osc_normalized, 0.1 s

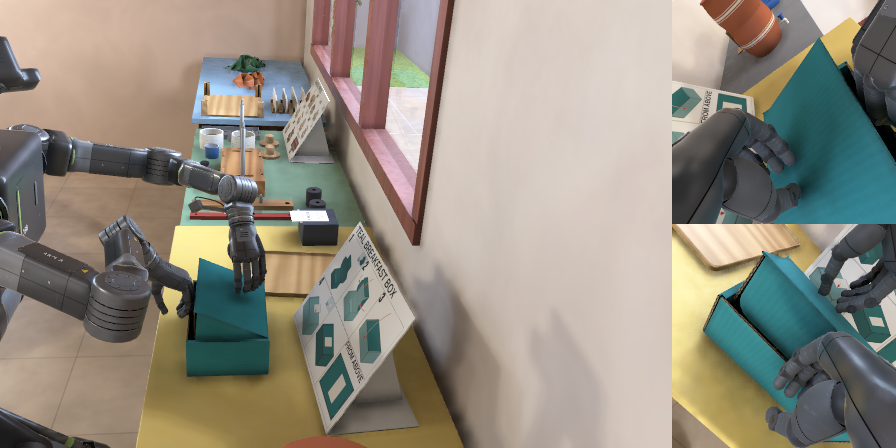R 372 -34 91, -3 0 -100, 98 19 -3, 18, tips 15 30 124, 21 63 125, 4 63 125, -12 64 121, -27 66 109. L 523 -9 136, 2 -7 -100, -15 99 -7, 18, tips 13 -31 124, 21 -64 125, 4 -63 126, -13 -64 121, -27 -67 109. Base. Camera 494 -1339 925, 16 89 -42, 99 -15 7

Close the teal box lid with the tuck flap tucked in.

[-0.038, 0.003, 0.012, 0.000, 0.000, 0.000, 0.60, 0.000, 0.000, 0.000, 0.000, 0.000, 0.000, 0.002, -0.003, -0.008, 0.000, 0.000, 0.000, 0.000, 0.000, 0.000, -0.006, 0.000, -0.014, 0.000, 0.000, 0.000, 0.57, 0.000, 0.000, 0.000, 0.000, 0.000, 0.000, 0.000, 0.000, 0.000, 0.000, 0.000, 0.000, 0.000, 0.000, 0.000, 0.000, 0.000, 0.000]
